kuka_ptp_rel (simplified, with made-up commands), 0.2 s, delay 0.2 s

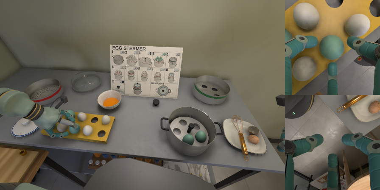R joints 134 70 -121 127 -108 111 -97, 351 -347 218, -1 0 -100, 41 -91 0, 36, tips 0 -26 146, 22 13 147, -22 13 147. L joints 103 101 -116 126 -107 68 -87, 325 410 63, 27 -32 -91, -5 -95 32, 55, tips 0 35 147, 31 -18 147, -31 -18 147. Torso joints 376. Base. Head 14 44. Camera 103 20 565, 70 17 -70, 24 -97 0

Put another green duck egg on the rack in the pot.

R: GRIP(35.4)
L: GRIP(49.5)
L: SET_thumb({thumb_x 0.0, thumb_y -5.1, thumb_z 0.0})
L: SET_index({index_x -4.2, index_y 2.0, index_z 0.1})
L: SET_middle({middle_x 4.2, middle_y 2.0, middle_z 0.1})
